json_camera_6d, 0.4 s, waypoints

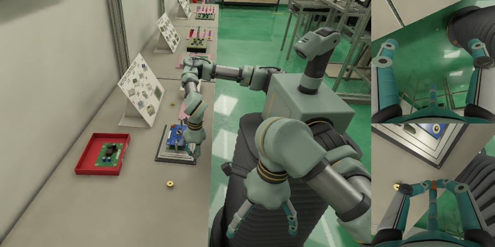R 34 130 1032, -2 80 60, 99 9 -9, 8, tips 0 -10 146, 12 7 146, -11 6 145. L 169 217 563, -1 79 61, -5 -61 79, 142, tips 0 82 147, 71 -41 147, -71 -41 147. Base. Camera 823, 1 -79 -61
{"right": {"position": [0.034, 0.130, 1.032], "rotation": [0.121, -0.598, 0.792, 0.993, 0.087, -0.085], "gripper": 0.008, "thumb": [0.000, -0.010, 0.146], "index": [0.012, 0.007, 0.146], "middle": [-0.011, 0.006, 0.145]}, "left": {"position": [0.169, 0.217, 0.563], "rotation": [-0.999, 0.023, -0.050, -0.053, -0.611, 0.790], "gripper": 0.142, "thumb": [0.000, 0.082, 0.147], "index": [0.071, -0.041, 0.147], "middle": [-0.071, -0.041, 0.147]}, "base": [0.000, 0.000, 0.000]}

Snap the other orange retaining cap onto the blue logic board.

{"right": {"position": [0.005, 0.044, 1.065], "rotation": [0.120, -0.600, 0.791, 0.993, 0.085, -0.087], "gripper": 0.005, "thumb": [0.000, 0.006, 0.136], "index": [-0.010, -0.007, 0.130], "middle": [0.011, -0.006, 0.130]}, "left": {"position": [0.169, 0.216, 0.564], "rotation": [-0.999, 0.023, -0.049, -0.053, -0.610, 0.791], "gripper": 0.142, "thumb": [0.000, 0.082, 0.147], "index": [0.071, -0.041, 0.147], "middle": [-0.071, -0.041, 0.147]}, "base": [0.000, 0.000, 0.000]}
